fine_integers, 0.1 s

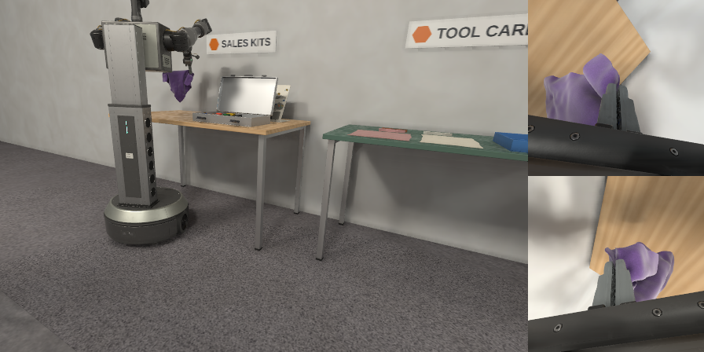R 673 -117 1147, 46 0 -89, -87 -16 -46, 2. L 674 115 1146, 46 0 -89, 87 16 46, 2. Base. Camera -1816 -971 1007, 96 8 -28, 9 -100 4
67327,-11697,114693,-21221,17994,-5193,225,67352,11510,114627,17728,20894,4355,225,0,0,0

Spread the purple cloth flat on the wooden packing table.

67307,-12246,114686,-21239,18001,-5195,0,67336,12112,114620,17721,20895,4362,550,12,0,1
